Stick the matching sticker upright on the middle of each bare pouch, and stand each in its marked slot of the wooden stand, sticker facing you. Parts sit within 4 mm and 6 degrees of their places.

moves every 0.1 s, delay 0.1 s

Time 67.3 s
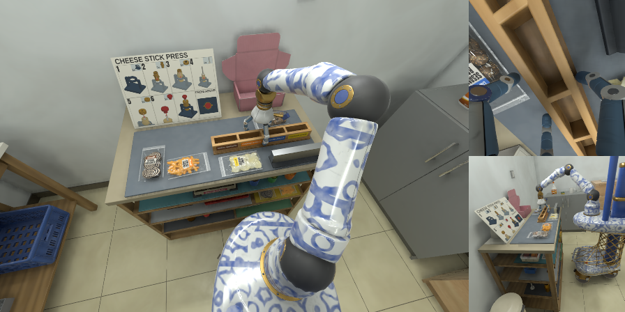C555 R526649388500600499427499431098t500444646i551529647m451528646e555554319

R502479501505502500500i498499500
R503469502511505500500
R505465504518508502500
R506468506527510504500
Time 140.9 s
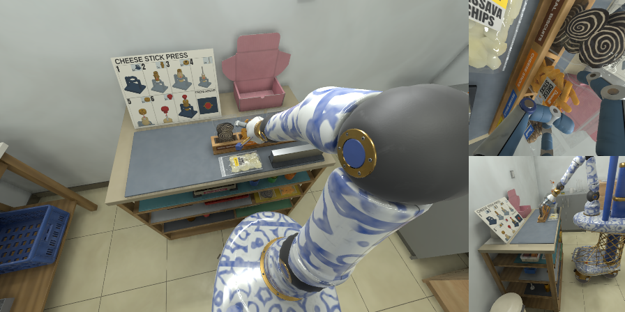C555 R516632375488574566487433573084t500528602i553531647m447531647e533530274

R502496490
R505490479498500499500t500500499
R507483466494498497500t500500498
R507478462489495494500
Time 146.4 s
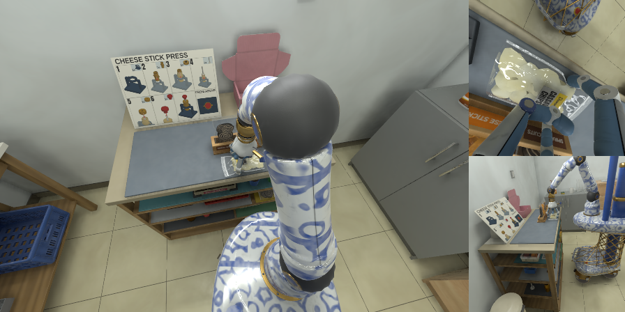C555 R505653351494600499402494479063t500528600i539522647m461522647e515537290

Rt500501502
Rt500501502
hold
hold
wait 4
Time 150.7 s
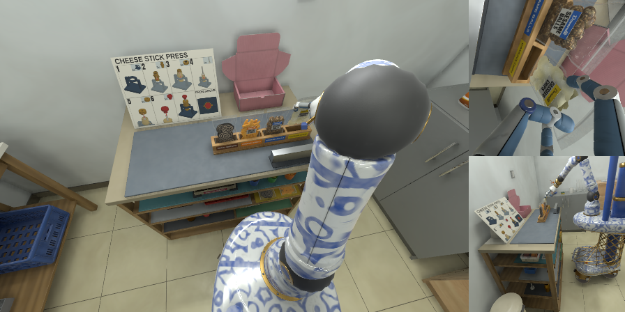C555 R568619385487574566486433573063t500529602i539522647m462522647e533533287

hold
hold
hold
hold
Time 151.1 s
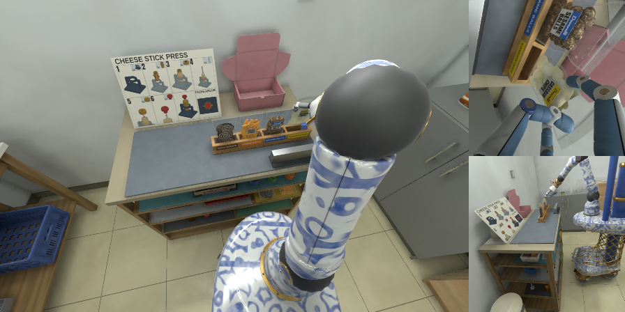C555 R568619385487574566486433573063t500529602i539522647m462522647e533533287

hold
hold
hold
hold
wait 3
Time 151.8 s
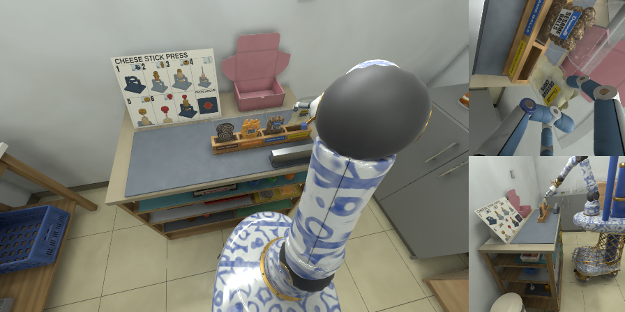C555 R568619385487574566486433573063t500529602i539522647m462522647e533533287

hold
hold
hold
hold
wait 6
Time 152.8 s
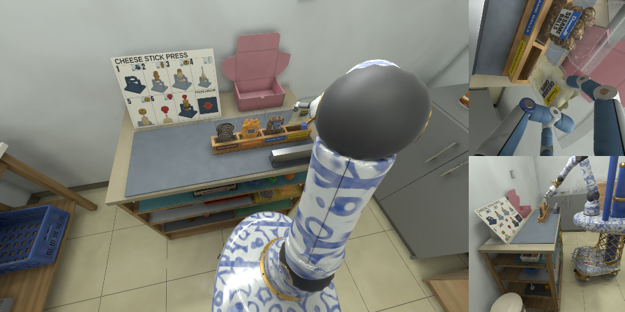C555 R568619385487574566486433573062t500529602i539522647m462522647e533533287

hold
hold
hold
hold
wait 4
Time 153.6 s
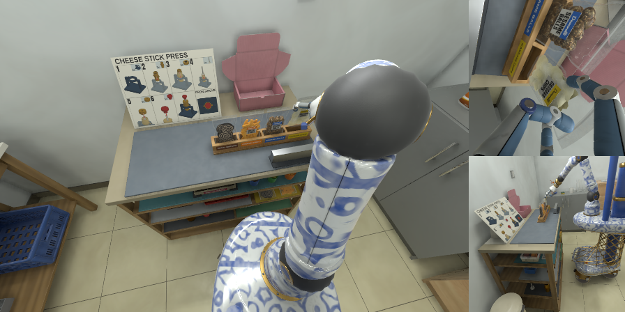C555 R568619385487574566486433573062t500529602i539522647m462522647e533533287

hold
hold
hold
hold
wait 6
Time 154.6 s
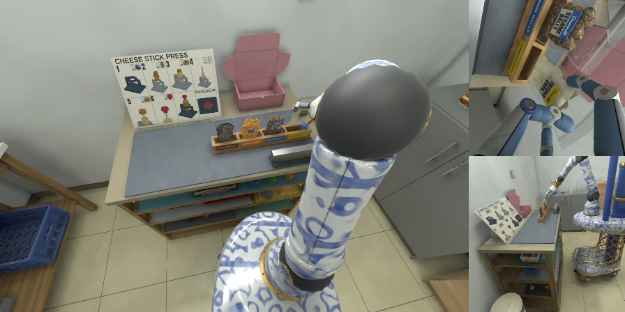C555 R568619385487574566486433573063t500529602i539522647m462522647e533533287

hold
hold
hold
hold
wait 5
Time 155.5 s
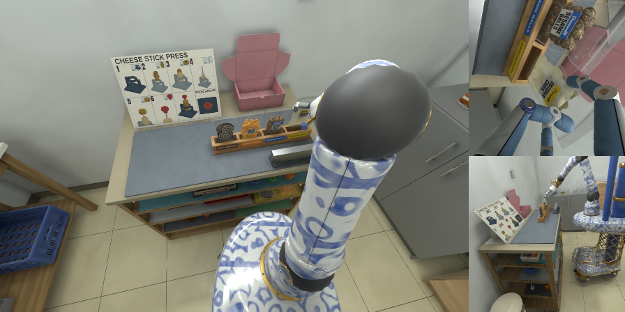C555 R568619385487574566486433573063t500529602i539522647m462522647e533533287

hold
R500501498
R501502497500499500500
R502503496500498500500
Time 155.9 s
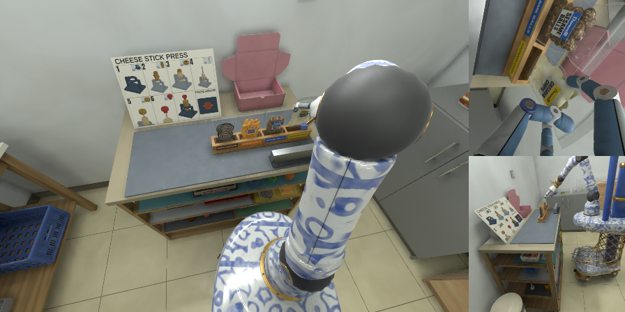C555 R568619385487574566486433573063t500529602i539522647m462522647e533533287

R503504495500498500500
R503504496501498499500
R502503497
R501502498500499500500
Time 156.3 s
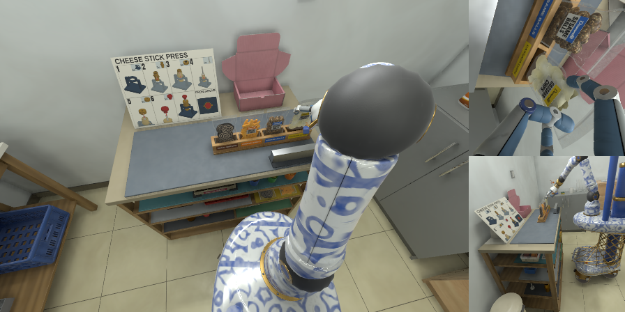C555 R569621383486574566483433572062t500529602i539522647m462522647e534533287

hold
hold
hold
hold
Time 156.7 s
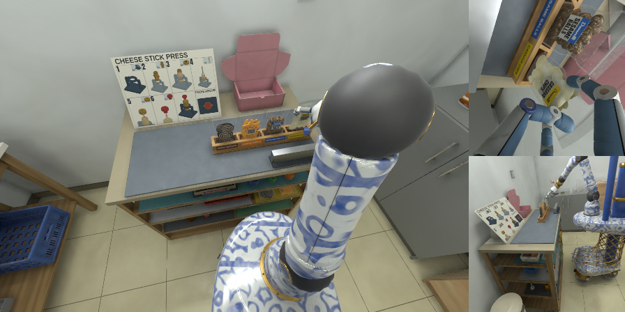C555 R569621383485574566483433572063t500529602i539522647m462522647e534533287

hold
hold
hold
hold
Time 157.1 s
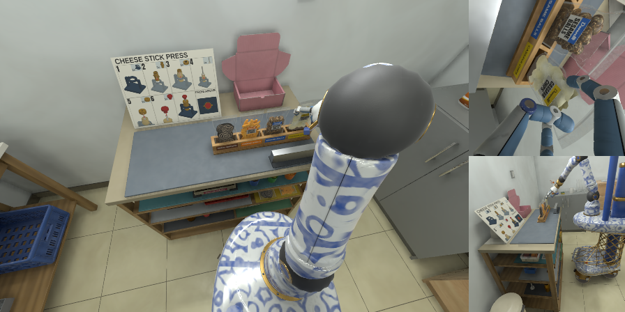C555 R569621383485574566483433572062t500529602i539522647m462522647e534533287

hold
hold
R501504500
R502508500
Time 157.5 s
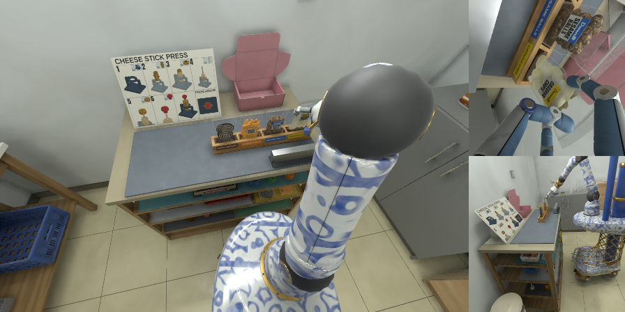C555 R569622383485574566483433572063t500529602i539522647m462522647e534533288

R501510500
R500509499
hold
R500502500
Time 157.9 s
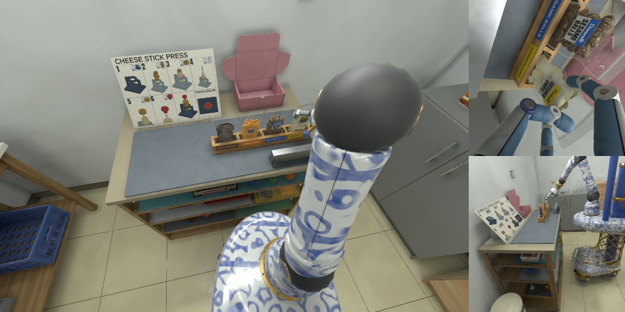C555 R570625383485574566483433572063t500529602i539522647m462522647e533534290

R500500500
hold
hold
hold
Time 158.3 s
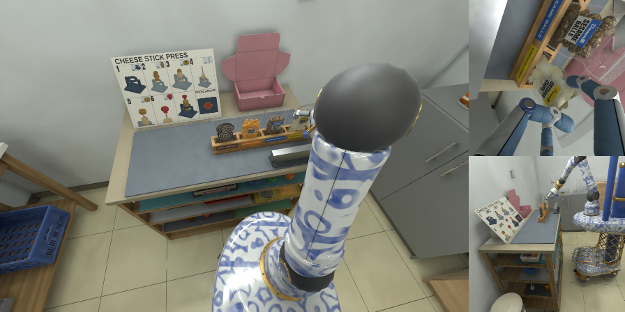C555 R570625383485574566483433572063t500529602i539522647m462522647e533534290

R499506502495500500500
R499511503491500499500
R499514503492500498500
R500511501
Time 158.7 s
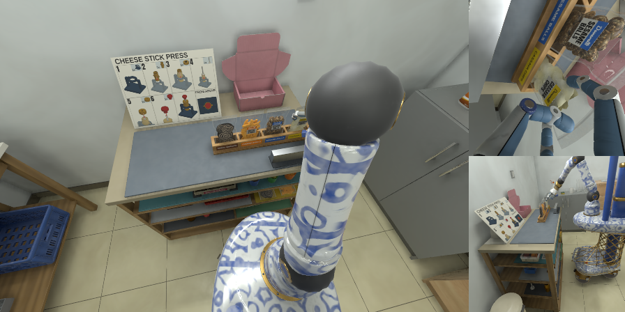C555 R569629383486580559482440578063t500529602i539522647m462522647e531536295

R500506501500500500500
R500503502503500501500
R499502503506500502500
R499501503508500502500
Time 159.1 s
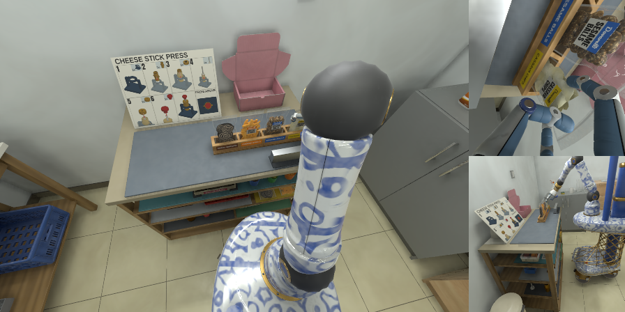C555 R569631384485577562483437575062t500529602i538522647m462522647e532537296

hold
R500500500502500500500
hold
hold
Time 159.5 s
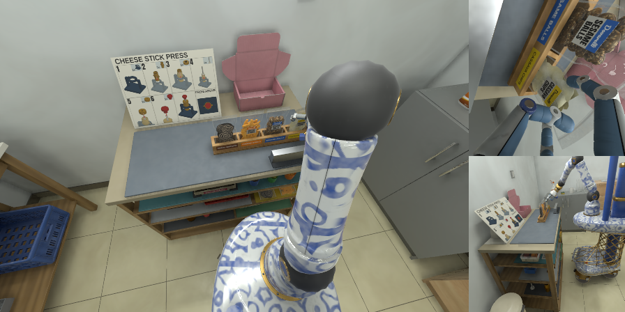C555 R569631385485574565484433572063t500529602i538522647m462522647e533536296

hold
hold
Ri507504500m493504500
Ri516509500m484509500
Ri515509499m484509499
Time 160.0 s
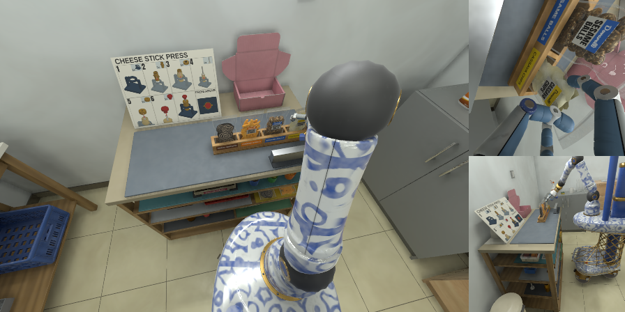C555 R569631385485574565484433572071t500529602i544525647m456525647e533536296

Ri511507499m487507499
Rm492505499
Rm495503500
hold
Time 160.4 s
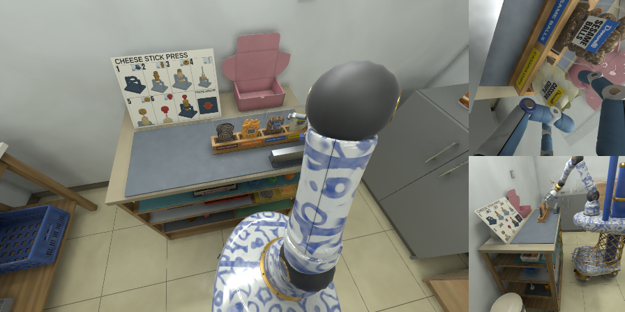C555 R569631385485574565484433572090t500529602i555532646m443533646e533536296

hold
Rt500499499
Rt500499497
Rt500498498
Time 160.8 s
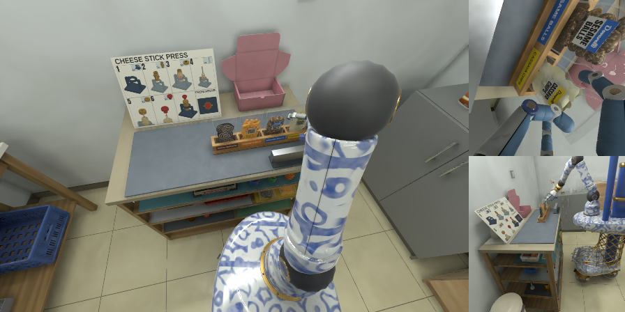C555 R569631385485574565484433572090t500528601i555532646m441534646e533536296

Rt500499497
hold
Rt500500498
hold
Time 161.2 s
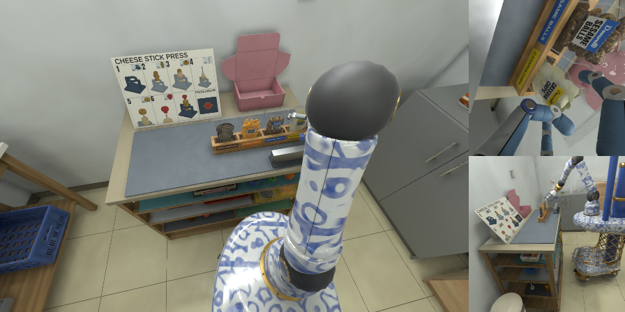C555 R569631385485574565484433572090t500527598i555532646m441534646e533536296

hold
Rt500500501
hold
hold
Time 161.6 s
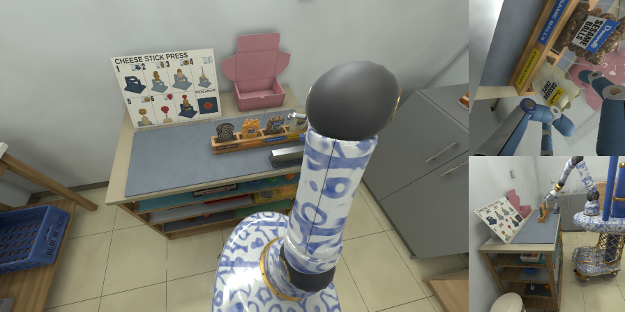C555 R569631385485574565484433572090t500527598i555532646m441534646e533536296

Rt500500501
Rt500501502
hold
Rt500500498
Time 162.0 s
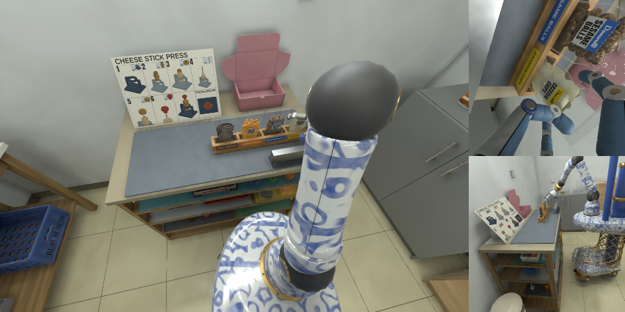C555 R569631385485574565484433572090t500528600i555532646m441534646e533536296

Rt500499497
hold
hold
hold
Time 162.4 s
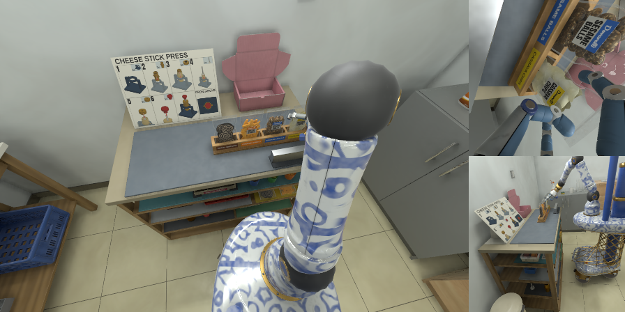C555 R569631385485574565484433572090t500527597i555532646m441534646e533536296

R500499498
R502496490
R504491479t500500501
R507482466
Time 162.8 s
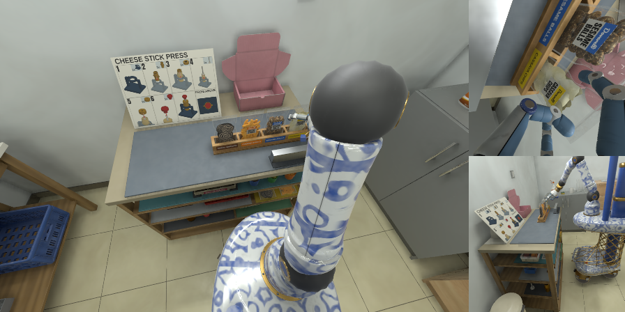C555 R570630381485574565484433572090t500527598i555532646m441534646e534534291

R506477458498501500500t500500501
R493479461493502499500t500501502
R478484468489504497500
R468487475487505496500
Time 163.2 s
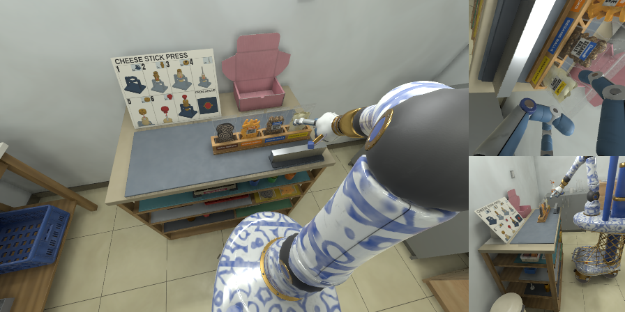C555 R568622366487578561484437576090t500528599i555532646m441534646e540529273

R461489478486507495500t500499498
R454492480484508494500
R448495479485509496500
R443498478488510500500t500499499
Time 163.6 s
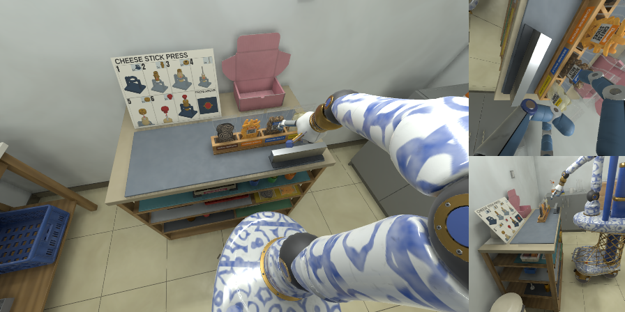C555 R549619355499590543491457590090t500527598i555532646m441534646e543529253

R439500476492510505500
R438501476495509509500
R438503475496509512500
R438504474496509512500t500501501
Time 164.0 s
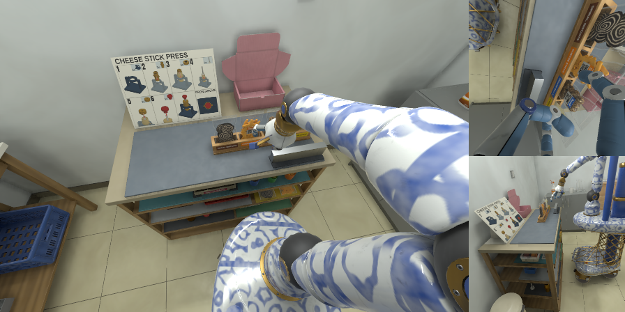C555 R523619345495593536507464593089t500526597i555532646m441534646e542530248

R439506471495509511500
R441508469494509509500t500501501
R442511468492509505500t500501502
R443512466489509500500
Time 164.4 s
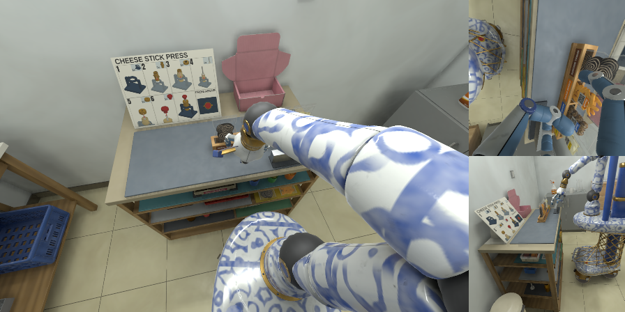C555 R499622333490595530523473593090t500527599i555532646m441534646e540530248

R449514466489507498500
R457515468491506497500t500499498
R468513472494504498500t500499497
R478510480496502499500
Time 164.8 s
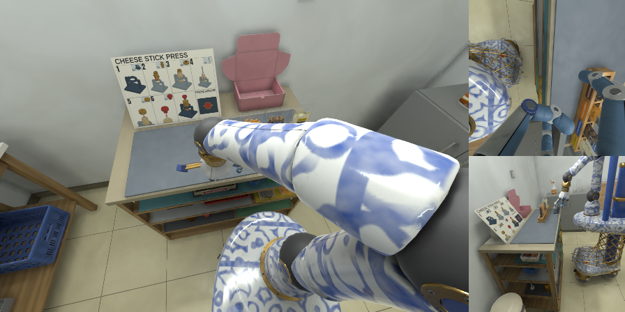C555 R481628320496598520531483593090t500527598i555532646m441534646e535529256

R488506488
hold
R499500499
Rt500500501
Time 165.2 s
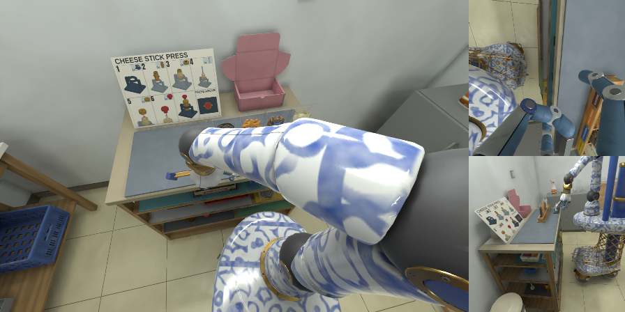C555 R478630317496598518531484594090t500527597i555532646m441534646e534529257

hold
Rt500500501 B498501505
Rt500501501 B492503516
Rt500501502 B484505531
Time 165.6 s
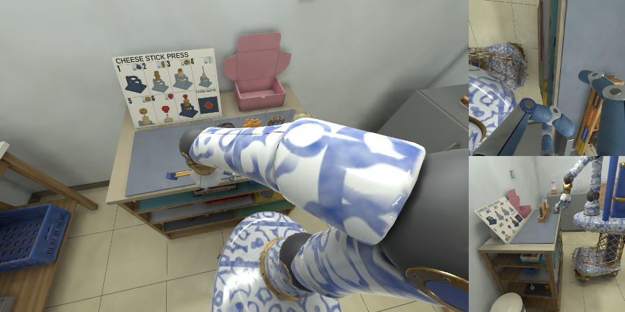C555 R478630316496598517532485594090t500527598i555532646m441534646e534529257

B476507544
B470509557
Rt500499498 B465511566
B462512573
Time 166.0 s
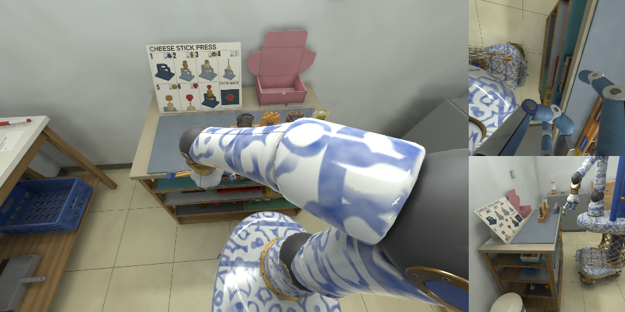C555 R478630316496598517531485594090t500528600i555532646m441534646e534529257

B460512575
Rt500499499 B460511577
B462511573
B465510567
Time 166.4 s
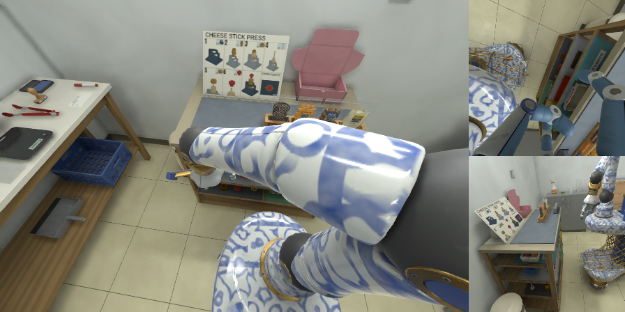C555 R478630317496598518531484594089t500527597i555532646m441534646e534529258

R500500500 B470509557
Rt500501501 B476507546
B483506533
Rt500501501 B491504518
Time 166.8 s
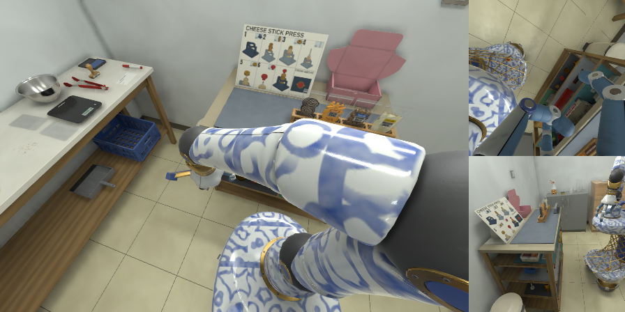C555 R478630316496598518531484594090t500527598i555532646m441534646e534529258

Rt500501502
hold
hold
Rt500499498
